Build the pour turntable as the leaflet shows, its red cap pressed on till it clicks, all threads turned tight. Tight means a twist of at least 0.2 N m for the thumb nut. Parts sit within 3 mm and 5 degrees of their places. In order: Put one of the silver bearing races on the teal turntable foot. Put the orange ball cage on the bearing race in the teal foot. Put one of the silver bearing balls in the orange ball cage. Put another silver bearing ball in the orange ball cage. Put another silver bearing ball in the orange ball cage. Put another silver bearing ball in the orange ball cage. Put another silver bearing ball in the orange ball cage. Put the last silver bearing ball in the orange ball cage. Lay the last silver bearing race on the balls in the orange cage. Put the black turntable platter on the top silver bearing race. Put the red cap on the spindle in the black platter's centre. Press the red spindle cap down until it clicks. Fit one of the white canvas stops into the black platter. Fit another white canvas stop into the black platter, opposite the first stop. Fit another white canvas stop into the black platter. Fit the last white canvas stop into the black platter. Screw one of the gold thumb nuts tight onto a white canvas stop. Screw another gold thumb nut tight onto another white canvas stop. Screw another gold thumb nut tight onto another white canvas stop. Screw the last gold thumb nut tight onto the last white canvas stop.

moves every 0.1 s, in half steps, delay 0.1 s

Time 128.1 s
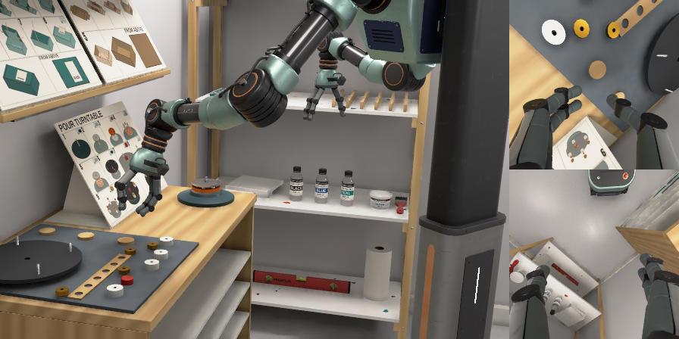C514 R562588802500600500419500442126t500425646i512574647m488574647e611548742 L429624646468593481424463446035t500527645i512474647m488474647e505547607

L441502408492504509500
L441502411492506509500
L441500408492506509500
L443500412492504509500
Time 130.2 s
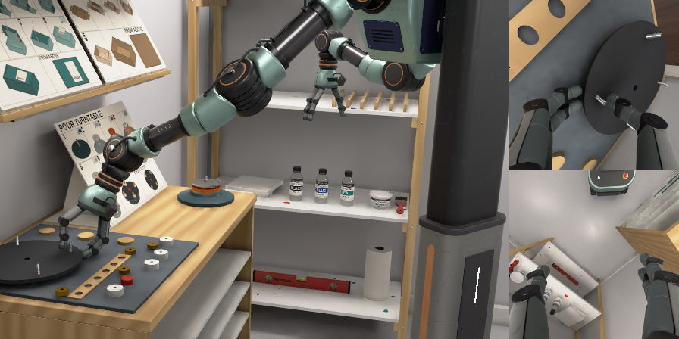C514 R562588803500600500419500442126t500425646i512574647m488574647e611548742 L406636612457586474426450456035t500527645i512474647m488474647e498544614

hold
hold
hold
L504496500
L506494501
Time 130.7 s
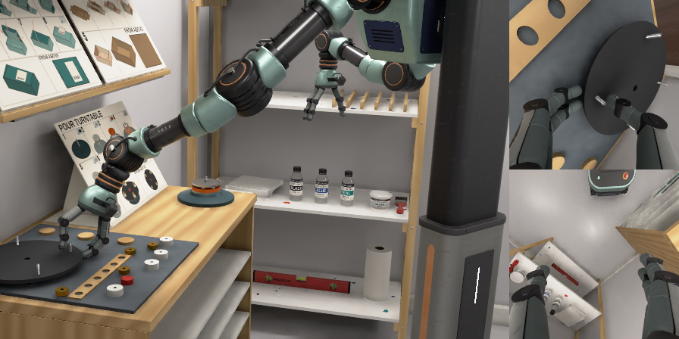C514 R562588803500600500419500442126t500425646i512574647m488574647e611548742 L406636612457586474426450456035t500527645i512474647m488474647e498544614

hold
hold
hold
Lt500495500i500505500m500505500
hold
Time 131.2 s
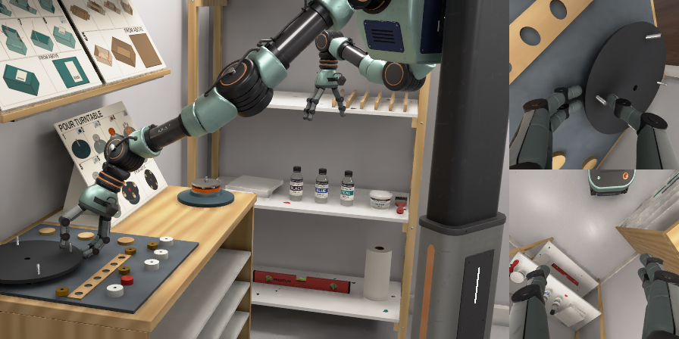C514 R562588802500600500419500442126t500425646i512574647m488574647e611548742 L406636612457586474426450456034t500526645i512475647m488475647e499544613

Lt500495500i500505500m500505500
Lt500498500i500505500m500505500
Lt500501500i500501500m500505500
Lt500491497i500507498m500506498
Lt500481493i500513495m500512495
Lt500474489i500519493m500518493
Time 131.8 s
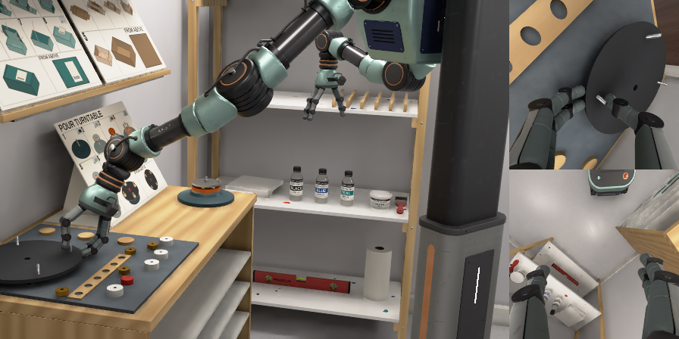C514 R562588803500600500419500442126t500425646i512574647m488574647e611548742 L406636612457586474426450456024t500522645i512480647m488480646e499544613

L502490501i500518493m500518493
L502478501i500518493
L503466499m500518493
L504460498
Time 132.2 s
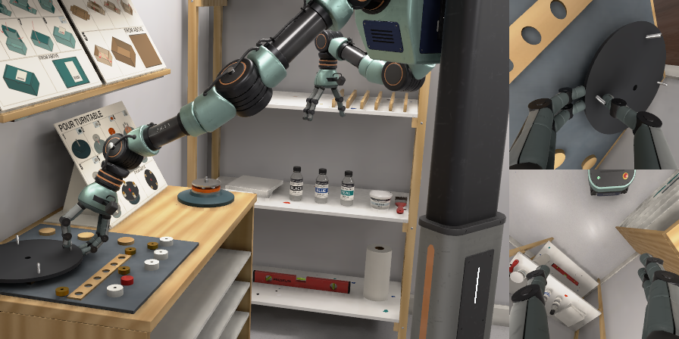C514 R562588803500600500419500442126t500425646i512574647m488574647e611548742 L406633612458587475425451456022t500520645i512481646m488481646e499543610

L503468499
L503478499
hold
hold
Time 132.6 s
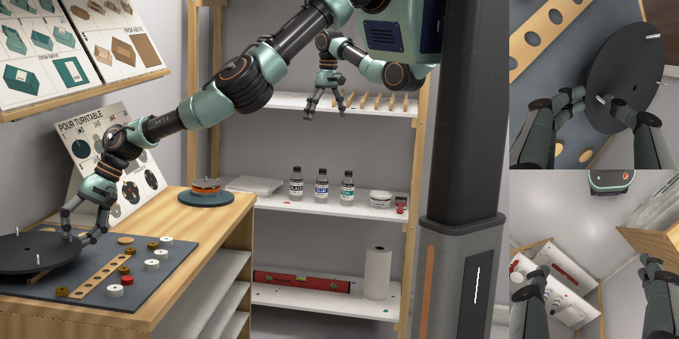C514 R562588802500600500419500442126t500425646i512574647m488574647e611548742 L406630612458587475425451455022t500520645i512481646m488481646e499541607

hold
L504494500497500505500
hold
L513492501497502505500
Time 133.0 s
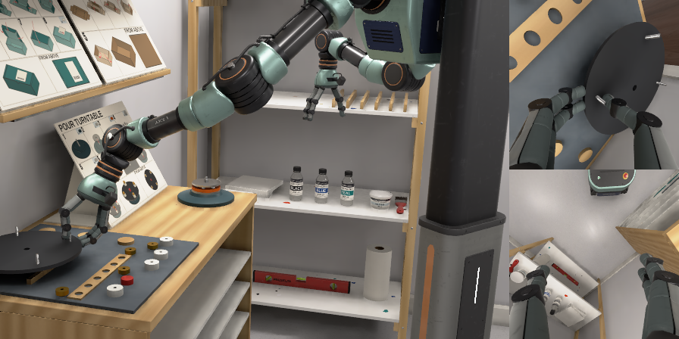C514 R562588803500600500419500442126t500425646i512574647m488574647e611548742 L406630612457587474425450456022t500520645i512481646m488481646e499541607

L524488503500506504500
L539484505500510504500
L553482509498516503500
L569480513498520503500
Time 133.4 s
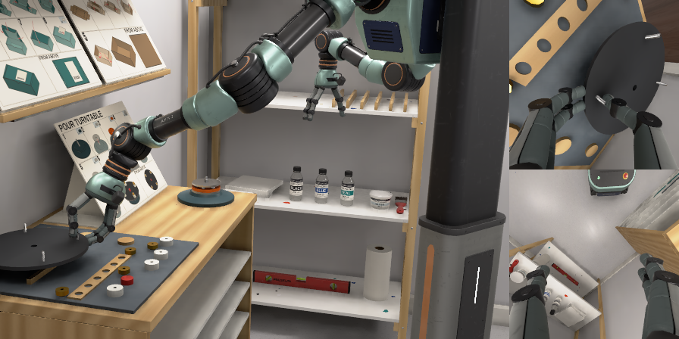C514 R562588802500600500419500442126t500425646i512574647m488574647e611548742 L413628614455586478423450461022t500520645i512481646m488481646e502538597

L580478515498524503500
L590476517497528505500
L593478521497530505500
L590478526500528504500
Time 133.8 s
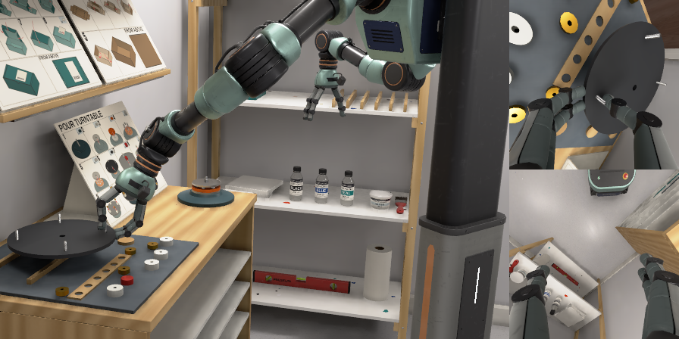C514 R562588802500600500419500442126t500425646i512574647m488574647e611548742 L430624617450586486418448477022t500520645i512481646m488481646e505525582

L585480533500526504500
L580484541498526503500
L575484550499526502500
L572484555499524502500
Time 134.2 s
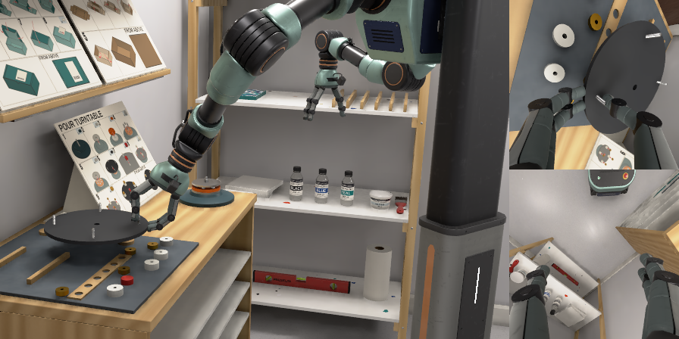C514 R562588803500600500418500442126t500425646i512574647m488574647e611548742 L446622626448586495415448493022t500520645i512481646m488481646e504517578

L570486558499524502500
L566488558500524504500
L565488560500524504500
L561488565500524504500
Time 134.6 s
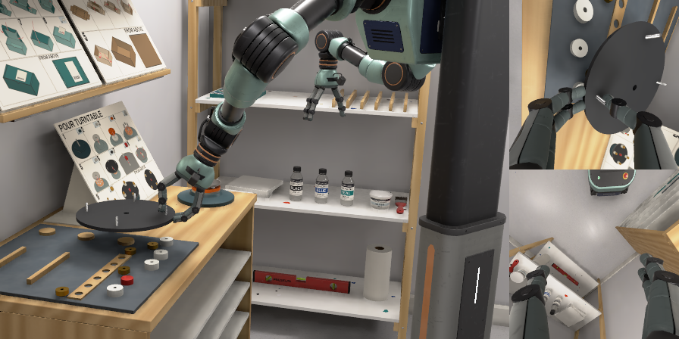C514 R562588802500600500419500442126t500425646i512574647m488574647e611548742 L460620639449586504415448508022t500520645i512481646m488481646e511523576

L556490566501522503500
L550492572501522503500
L544492575500522504500
L538492581501520505500
